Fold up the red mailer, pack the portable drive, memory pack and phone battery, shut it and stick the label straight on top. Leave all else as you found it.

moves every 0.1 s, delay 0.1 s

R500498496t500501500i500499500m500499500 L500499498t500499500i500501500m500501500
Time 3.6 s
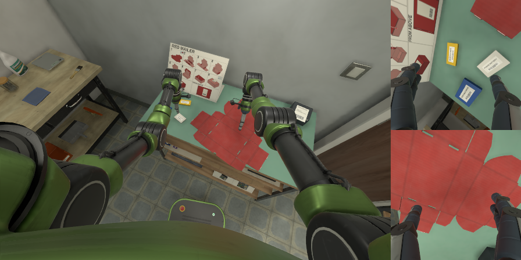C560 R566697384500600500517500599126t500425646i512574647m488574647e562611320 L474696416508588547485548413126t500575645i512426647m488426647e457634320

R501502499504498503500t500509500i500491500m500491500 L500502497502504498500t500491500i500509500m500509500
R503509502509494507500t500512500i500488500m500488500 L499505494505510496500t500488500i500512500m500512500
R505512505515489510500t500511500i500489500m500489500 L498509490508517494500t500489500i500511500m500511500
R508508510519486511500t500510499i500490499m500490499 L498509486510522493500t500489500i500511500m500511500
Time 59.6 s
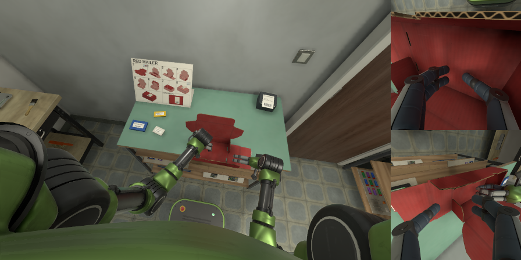C560 R561716324444573539421439502059t500462645i512537647m488537646e548657223 L515730350542590512410539522024t500521645i512480647m488480647e456657272

R484502466489503501500
R474504483
R471507503
R475509518
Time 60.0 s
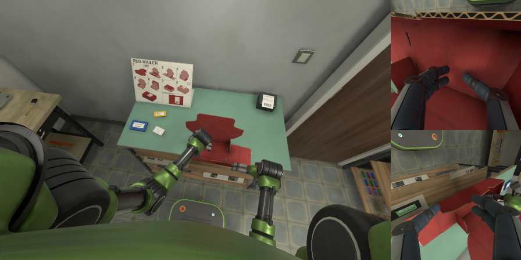C560 R556716313444577532422439512059t500461645i512538647m488537646e546655216 L515730350542590512410539522024t500521645i512480647m488480647e456657273

R487507530
R497503537499498500500
R498501540499495501500
R491501540498492501500
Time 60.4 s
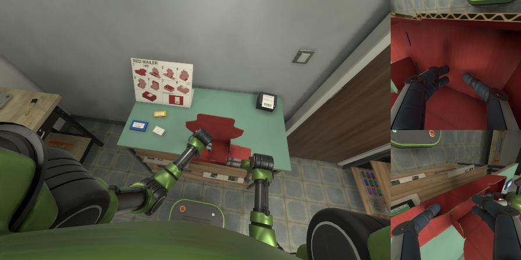C560 R552718322444577531422439511059t500462645i512538647m488537646e551657222 L515730350542590512410539522024t500521645i512480647m488480647e456657273

R481501536498490501500
R473501530497488501500 Lt500528504
R466501520497487502500
R462502510497486503500
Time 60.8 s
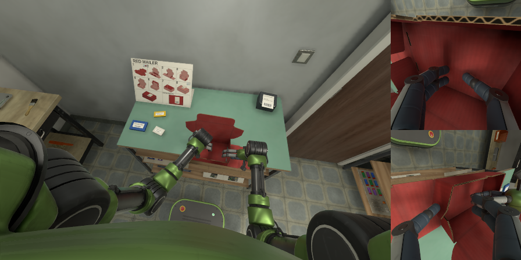C560 R545719334440577521422438503059t500461645i512538647m488537646e554658236 L515730349542590512410539521024t500521645i512480647m488480647e456657272

R461502497497487503500
R463502489498489503500t500500501
R469501482499492502500
R478501482
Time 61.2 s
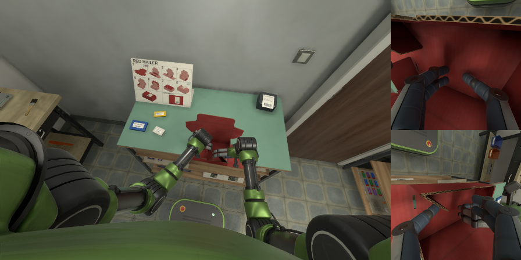C560 R532719332435575509424435494060t500460646i512538647m488537646e555659241 L515730349542590512410539521023t500521645i512480647m488480647e456657272

R490501491t500501500
R502501502
R515500513
R525499520 Lt500528503
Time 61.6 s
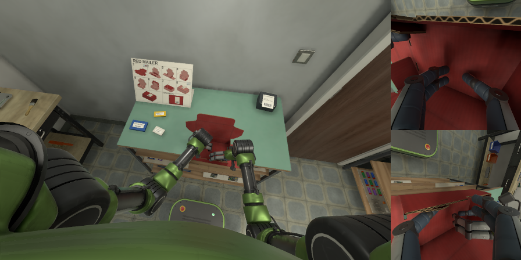C560 R529719329434575508425435492059t500461646i512538647m488537646e555659238 L515730350542590512410539522024t500521645i512480647m488480647e456657273

R534498518
R536498513
R526499506
hold
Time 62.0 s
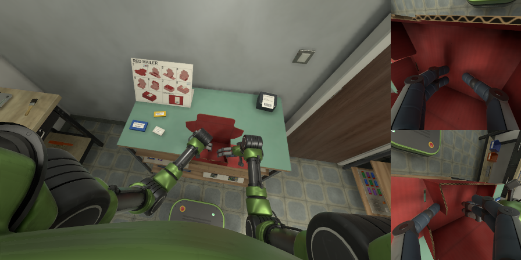C560 R541719334434575508425434492059t500461646i512538647m488537646e555659243 L515730349542590512410539521023t500520645i512480647m488480647e456657272

R502500501
hold
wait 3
R498501503
hold
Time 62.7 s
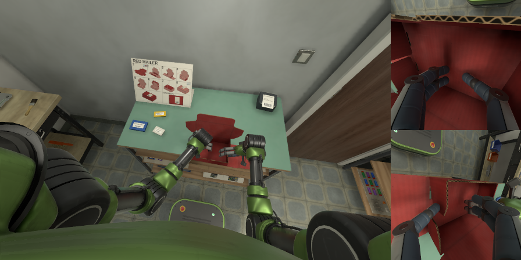C560 R542718335434575508425435492059t500461646i512538647m488537646e555658244 L515730349542590512410539521023t500521645i512480647m488480647e456657272

hold
hold
R501500501501501500500t500499500i500501500m500501501
R513497497505505497500t500491500i500509500m500510501
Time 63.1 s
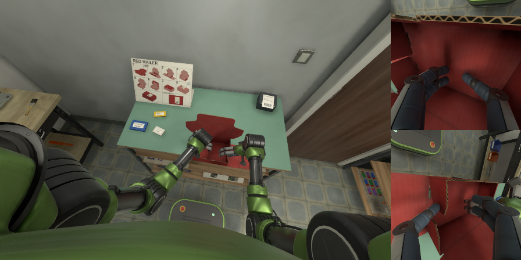C560 R542719335434575508425435492059t500461646i512538647m488537646e555658245 L515730349542590512410539521023t500521645i512480647m488480647e456657272

R525494492509509493500t500485500i500515500m500515500
R529493485513511490500 Lt500528504
R523495480515511488500
R514498475515509486500
